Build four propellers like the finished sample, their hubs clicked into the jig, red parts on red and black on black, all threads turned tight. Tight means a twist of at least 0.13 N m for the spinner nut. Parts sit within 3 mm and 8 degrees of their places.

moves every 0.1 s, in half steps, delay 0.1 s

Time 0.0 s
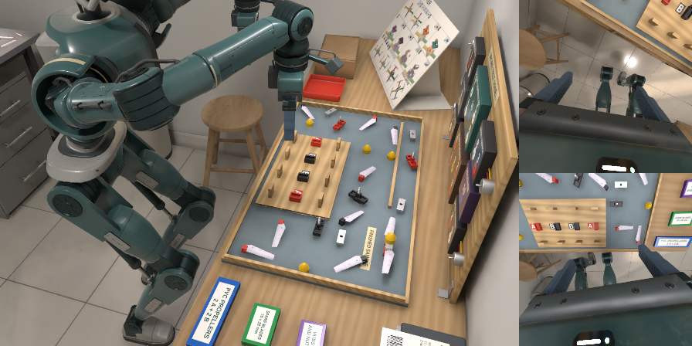C541 R514637451500600501491501400110e454594405 L491648552501600500491500400110e466610622

hold
B501500496
B504499487
B508497475
B512495462
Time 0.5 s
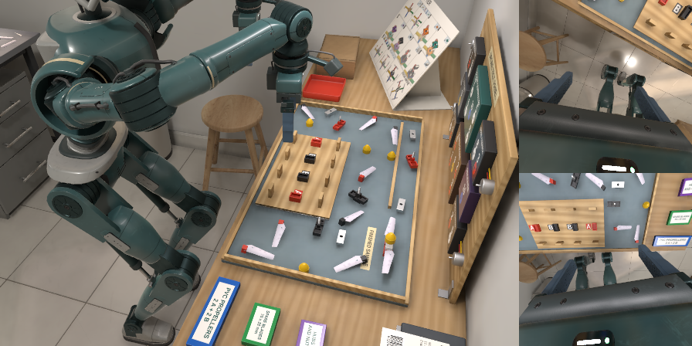C541 R513637448500600501489501401110e453594404 L493648550501600499488500401110e468610621

B516494449
B519493439
B521491432
B523490426
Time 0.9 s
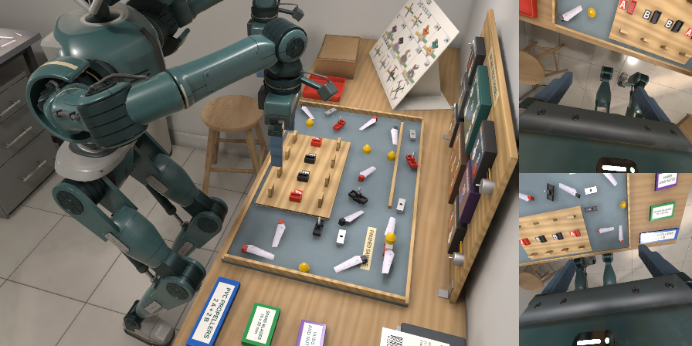C541 R509637427500600501474501404110e444594394 L504648531501600499473500404110e488610607

B524490422
B524490421
B523490422
B522491426
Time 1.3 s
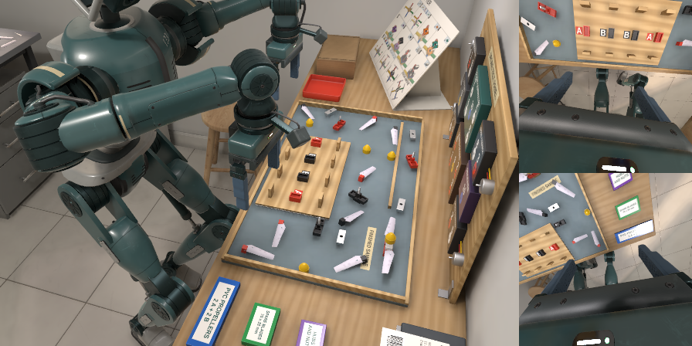C541 R496637397500600501453501412110e426594381 L515648500500600499452500412110e516610578

B521491431
B519492439
B516494449
B512496461
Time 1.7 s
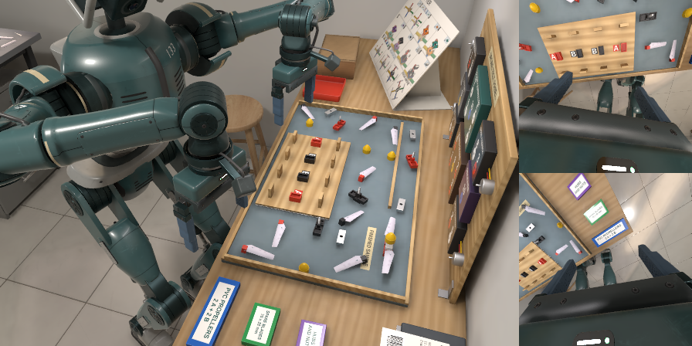C541 R480638375500600501437501423110e407594372 L518648472500600500436500423110e535610547

B508497473
B504498486
hold
hold
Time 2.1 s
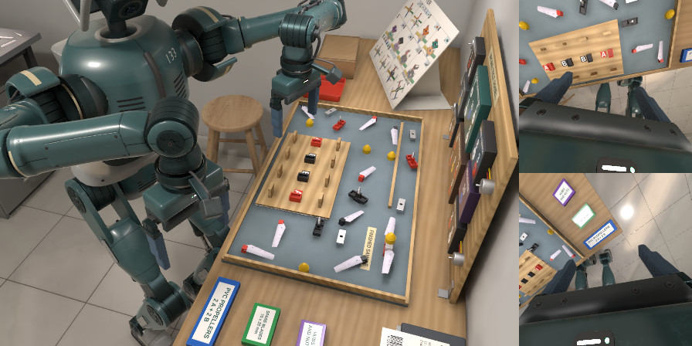C541 R473637369500600501431501427110e398594370 L518648463500600500431500428110e541610533

hold
hold
hold
E510502
E534507
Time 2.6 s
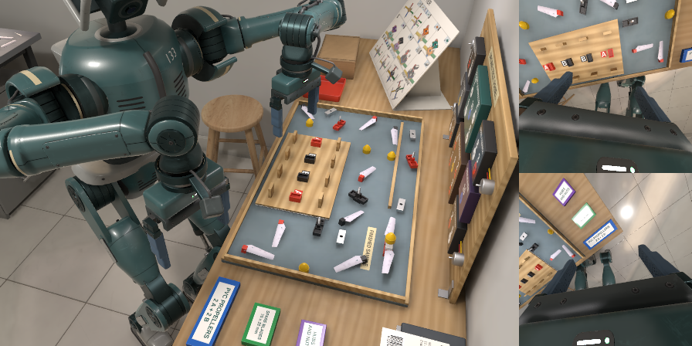C541 R473637369500600501432501427110e398594370 L518648463500600499431500427110e541610533

E568514
E600521
E620526
E624527
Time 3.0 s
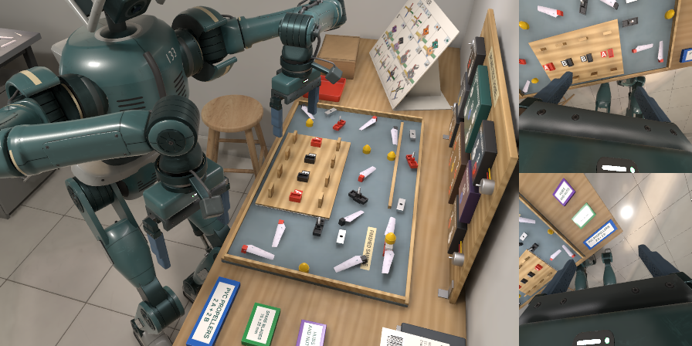C541 R473637369500600501431501427110e398594370 L518648463500600499431500427110e541610533

E609523
E578517
hold
hold
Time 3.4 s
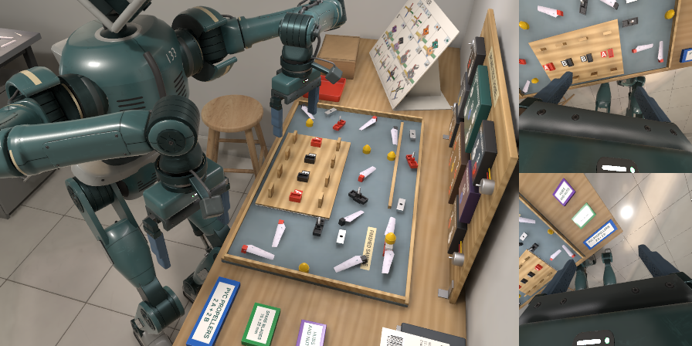C541 R473637369500600501431501427110e398594370 L518648463500600499431500427110e541610533

hold
hold
hold
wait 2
R484500505 L518508499500500500460
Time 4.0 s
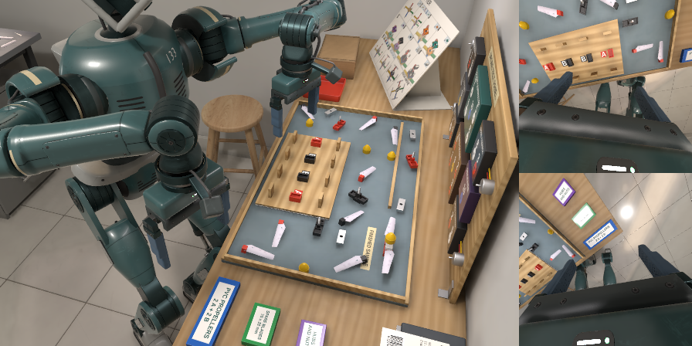C541 R473637369500600501431501427110e398594370 L518648463500600499431500427110e541610533

R463500513 L542520497500500500460
R432500525500498500500 L574536492500502500460
R404500533 L598550490500504500460
R387500539500498500500 L612560489500504500460
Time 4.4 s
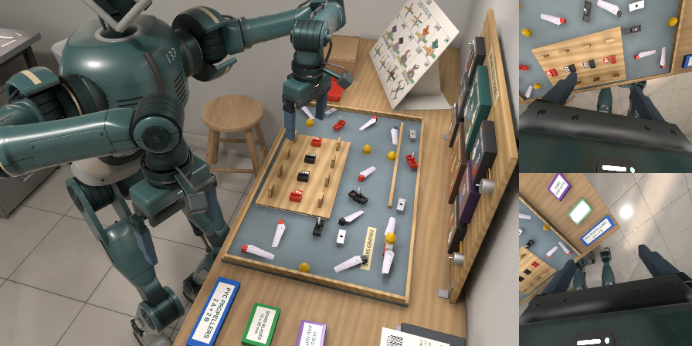C541 R466637371500600501432501427110e391595369 L526652462500600499431500428091e542613535

R381500541e390520504 L616568489500504500460
R379500543502498500500e391522514 L608582490500504500460
R379500543502496502500 L592596491500504500460
R383502541 L564602493500504498460e503532488
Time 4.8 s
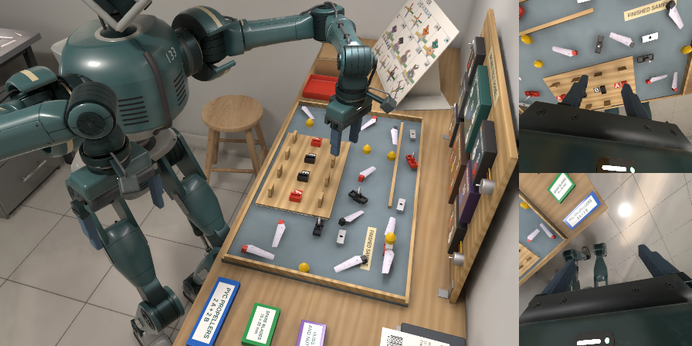C541 R441637380501600500433501426110e368599370 L549666460499600500429499430055e542619535

R391500539 L538596495e501528490
R416500531 L518572497
R445500520500498502500 L506548498
R475500508 L502524500
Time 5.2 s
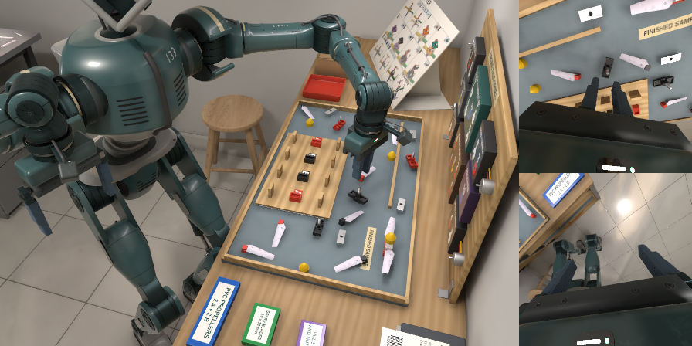C541 R420637387501600500434501425110e350608374 L558685459500600500427500431019e543626533

L500510500
R498500500
hold
hold
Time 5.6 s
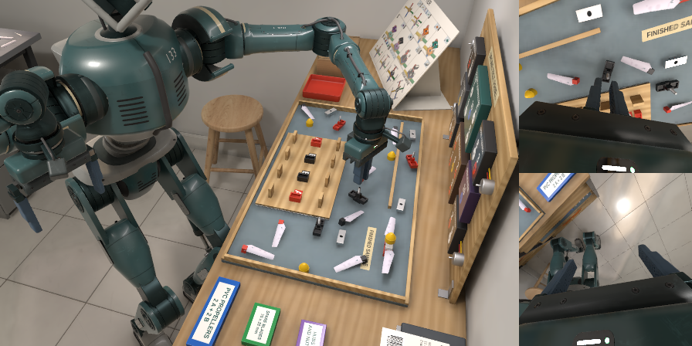C541 R416637388500600500435500424110e347610375 L559688459500600500427500431015e543627533

L500506496500502500500
L499514492
L499530492
L500544496500500498500
L500550498
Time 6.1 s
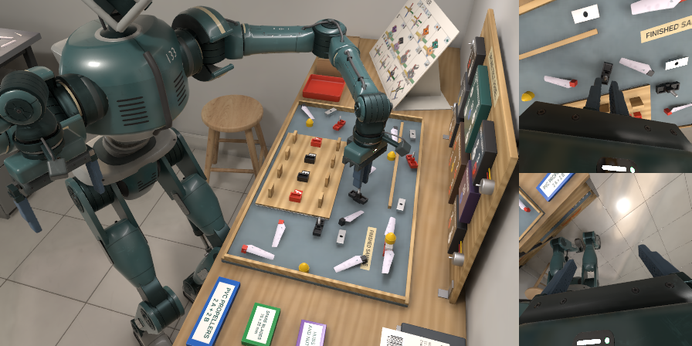C541 R416637388500600500435500424110e347610375 L559690458500600500427500432015e543628532

L500546498
L500526498
L500508500
hold
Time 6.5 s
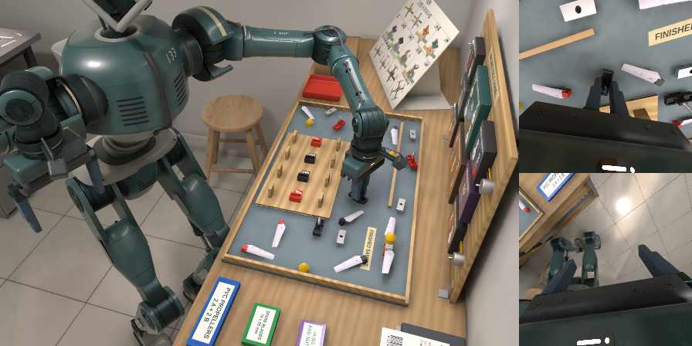C541 R416637388500600500435500424110e347610375 L559700457501600500427501432015e543632530

L500500500500500500485
L500500500
hold
hold
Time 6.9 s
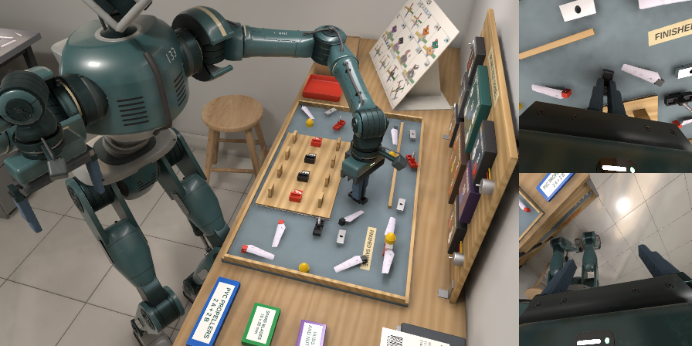C541 R416637388500600500435500424110e347610375 L558700457501600500427501432008e543632531

hold
hold
L498482502
L493464511500496500500
L475448534500484500500e497474540
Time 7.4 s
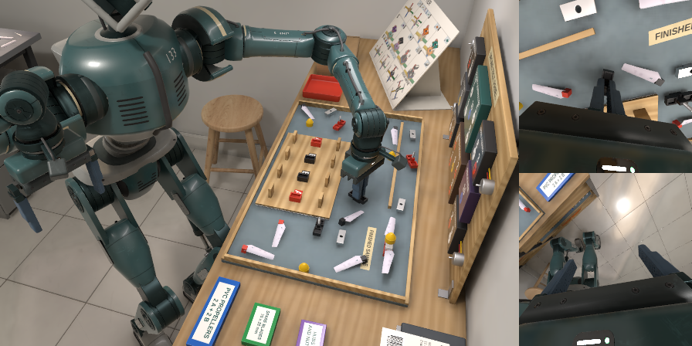C541 R416637388500600500435500424110e347610375 L558699458501600500427501432007e543631531

L453444564500472500500e490474573
L438452587500466502500e481480592
L429464598500462502500e472482600
L424478602502460502500
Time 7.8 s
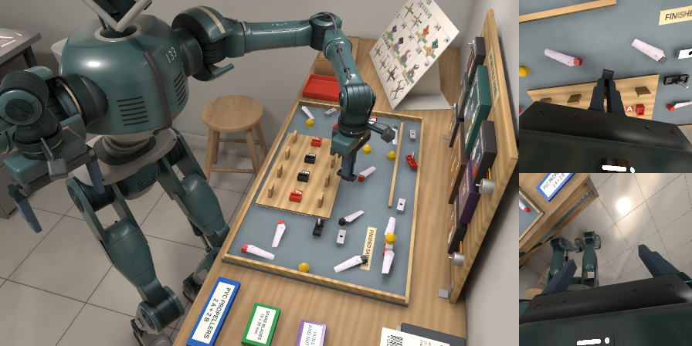C541 R416637388500600500435500424110e347610375 L550688469501600499439500421007e540627544

L426486602502460502500
L435504589502466502500
L447518570500474502500
L467528543500484502500
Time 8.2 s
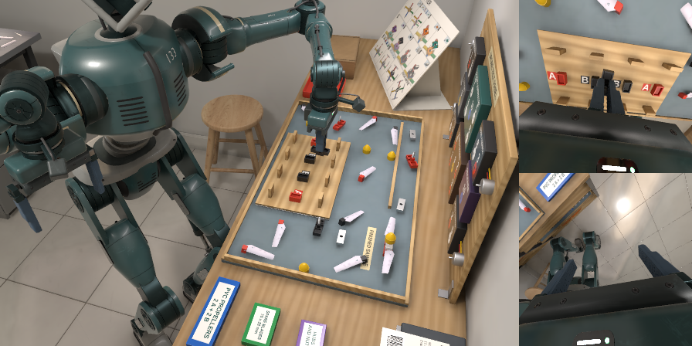C541 R416637388500600500435500424110e347610375 L536685489501600500463500407007e532625565

L485530519
L496520504
hold
hold
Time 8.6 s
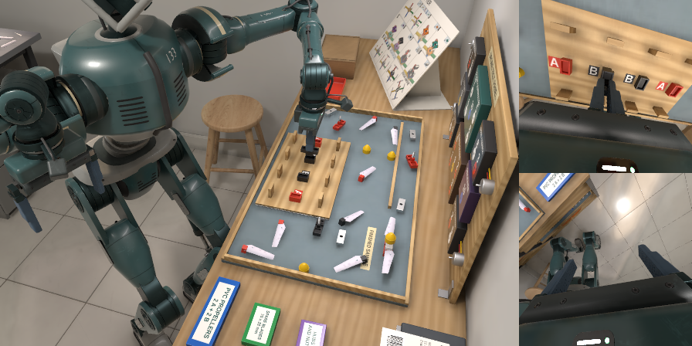C541 R416637388500600500435500424110e347610375 L531691495500600500469500405007e528626570

hold
L502506500
L504512500
L504514500
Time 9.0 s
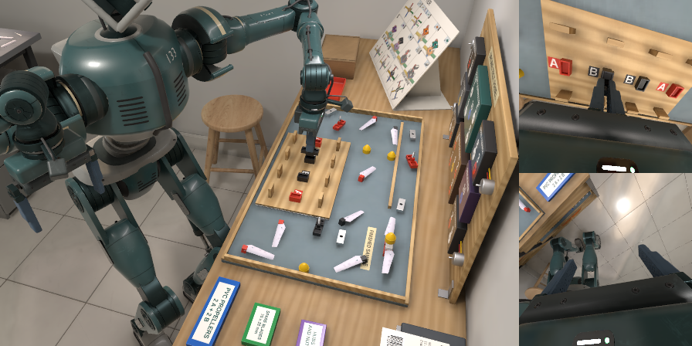C541 R416637388500600500435500424110e347610375 L531691495500600500469500405007e528626570

L502514498
L500518500
L498520500
L500530500
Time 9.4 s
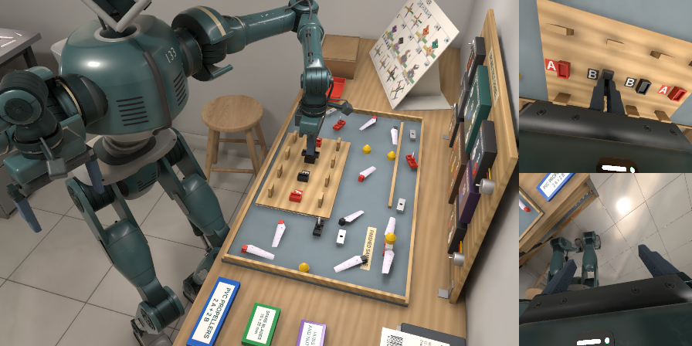C541 R416637388500600500435500424110e347610375 L532694495500600500469500405007e528626570

L502530500
hold
hold
L500512500
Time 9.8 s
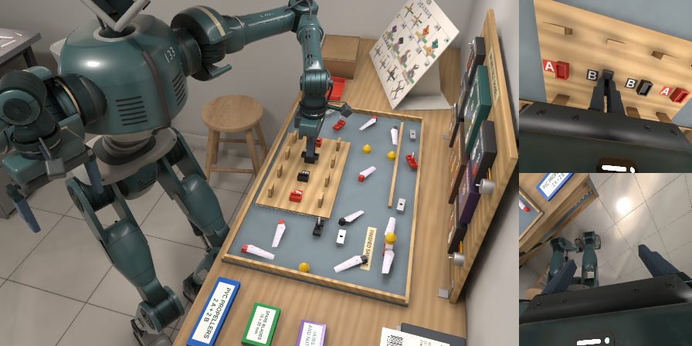C541 R416637389500600500435501424110e347610375 L531695495500600500469500405007e528627569

L500498500
L500496500
hold
L502494500
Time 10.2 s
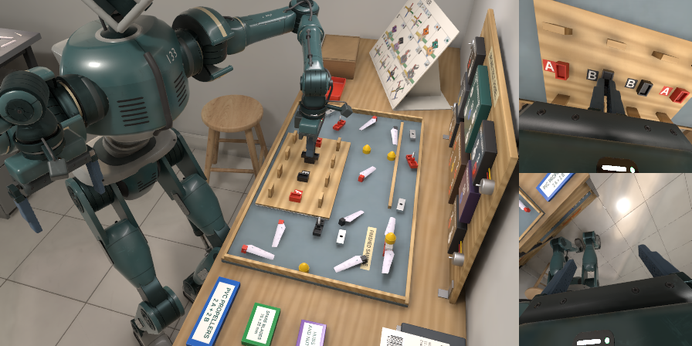C541 R416637388500600500435500424110e347610375 L531695495500600500469500405007e528627570

hold
L502494500500500500510
L500494500502500500509
L500496500
L500500500500500502500
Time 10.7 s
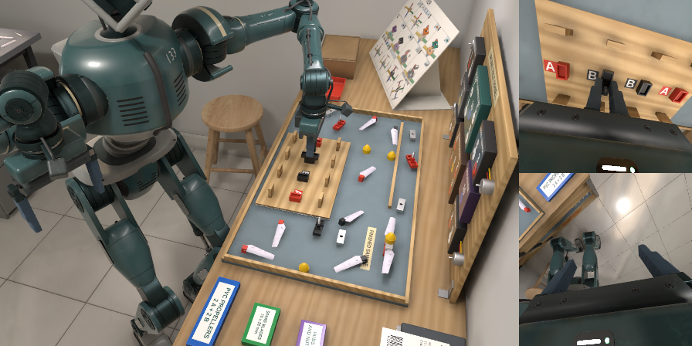C541 R416637388500600500435500424110e347610375 L532694495500600500469500405016e528627570

L500498500
L500484500
L500466502
L505452512500496500500
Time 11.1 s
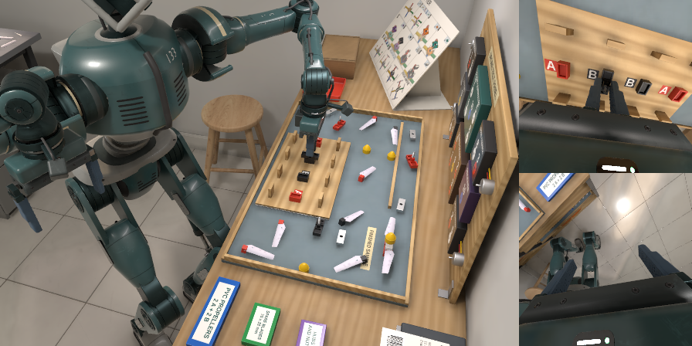C541 R416637388500600500435500424110e347610375 L532693495500600500469500405016e528626570

L514448525500486500500
L532460554500458500500
L550476582500428500500
L560490602502412500500
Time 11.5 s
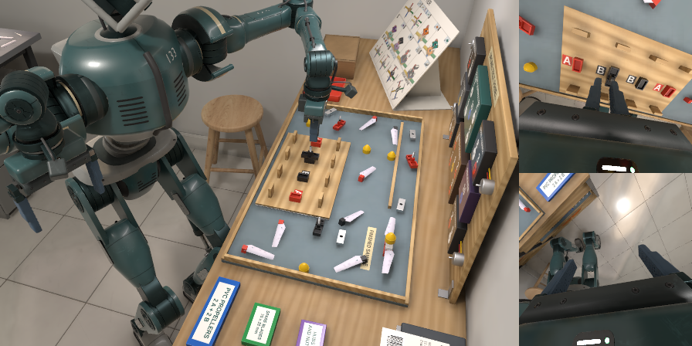C541 R416637388500600501435500424110e347610375 L535683501500600500482500402016e524625575

L562500608502408500500e434500557
L564508607502408500500e441502547
L562514604500410500500e451502538
L553520590500424500500e464498525
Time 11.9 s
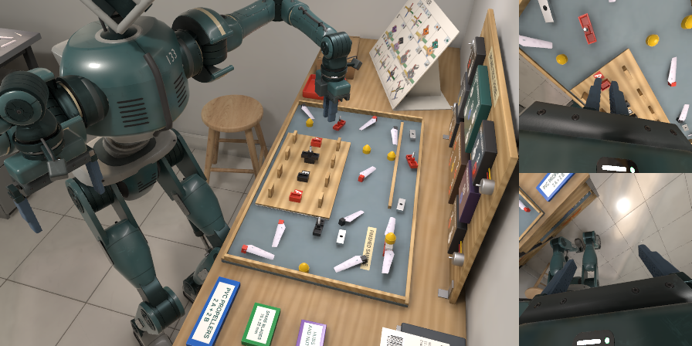C541 R416638388500600501435500424110e347611375 L548683523499600500546500411016e510624588

L542528573502442500500e479500516
L527530544502466498500
L513528519502486498500
L504516506
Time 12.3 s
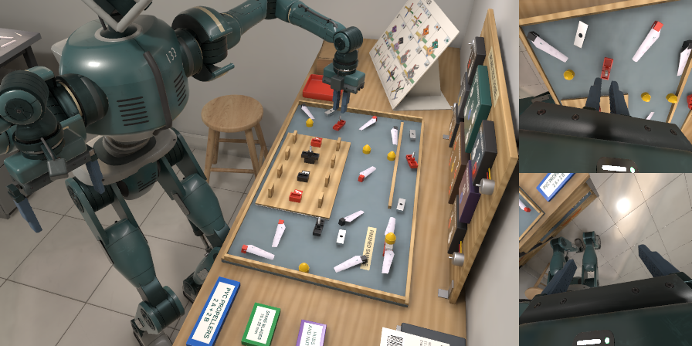C541 R416637388500600500435500424110e347610375 L557687537499600500578501438016e504624591

L500506500500500500500
L500500500
hold
L500504500
L500520500
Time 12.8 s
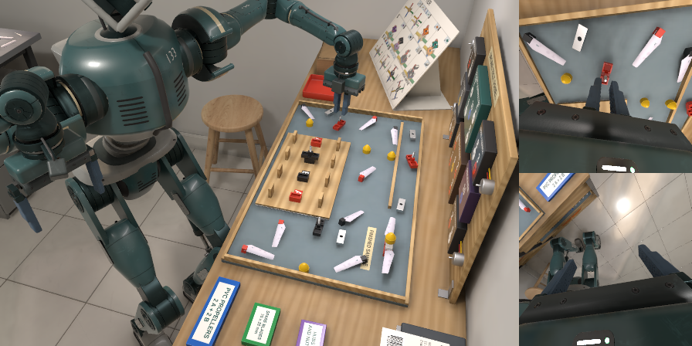C541 R416637388500600500435500424110e347610375 L558690539500600500580500440016e504624591

L500538500500502498500
L502548500
L500544500
L500526500
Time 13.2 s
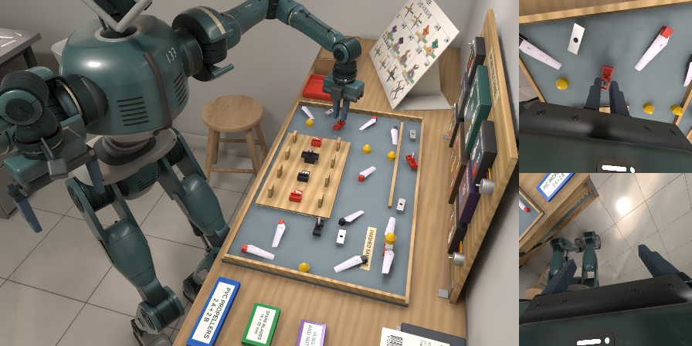C541 R416637388500600500435500424110e347610375 L558695539500600500580500440016e505623591

hold
hold
L500500500500500500484
hold
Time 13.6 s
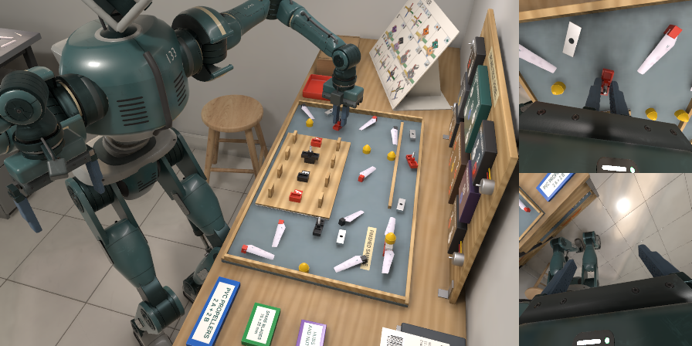C541 R416637388500600500435500424110e347610375 L558700539501600500580500440016e506623590

hold
hold
hold
hold
L498484498500502500500
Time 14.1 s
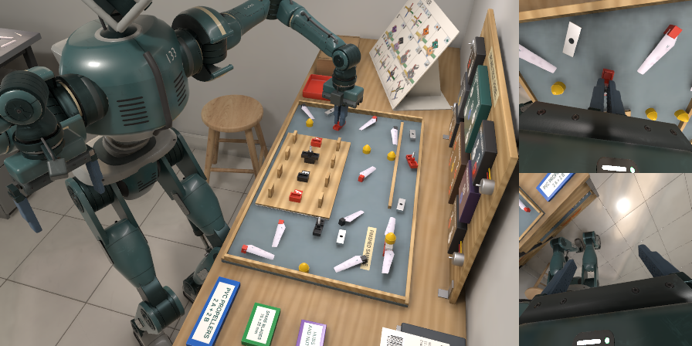C541 R416637388500600500435500424110e347610375 L558700539500600500580500440007e506623590

L493468492500510500500
L482456477500538500500
L467454458500568500500
L456460443500588500500e506504500
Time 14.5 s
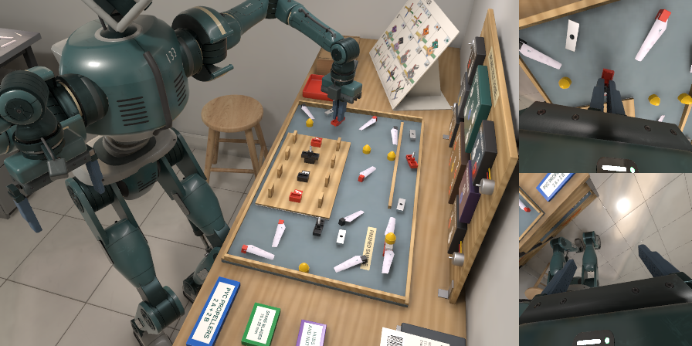C541 R416637388500600500435500424110e347610375 L555693536501600500567499426007e505623591

L449468436500596502500e513508491
L447478434500596502500
L447486436500592502500
L452498444500578502500
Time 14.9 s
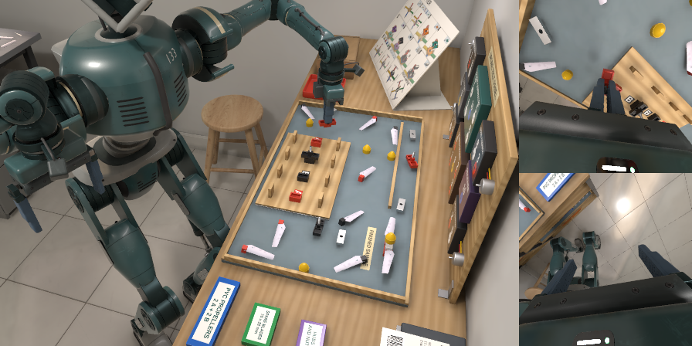C541 R416637388500600500435500424110e347610375 L545687522501600500506500400007e508624589

L462510455500560500500
L478520472498534500500
L491524489498514500500
L498516498
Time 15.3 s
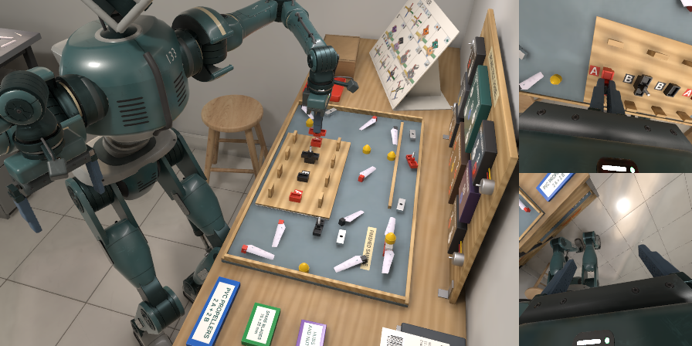C541 R416637388500600500435500424110e347610375 L538689514500600500469500405007e513624585

hold
L500502500
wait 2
L500504500
L500510500
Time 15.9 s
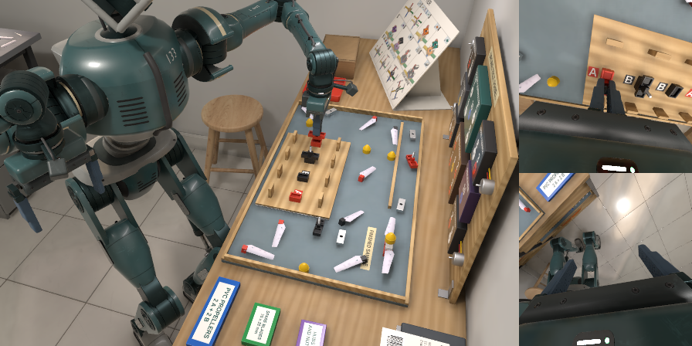C541 R416637388500600500435500424110e347610375 L538691514500600499469500405007e513624585

L500514500
L500514500
L500516500
L500520500
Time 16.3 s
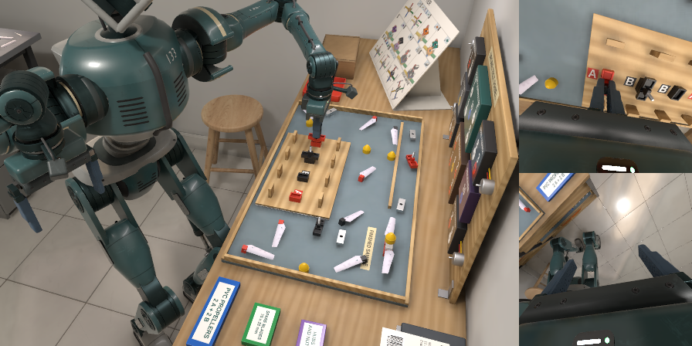C541 R416637388500600500435500424110e347610375 L538693514500600500469500405007e514624585

L500524500
L500530502
L500532502500500502500
L500528500
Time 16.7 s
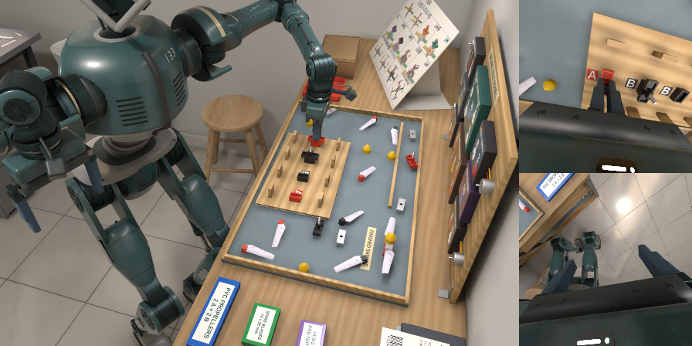C541 R416637388500600500435501424110e347610375 L538695514501600500469500405007e514624584

L500514500
L500500500
L500496500
hold
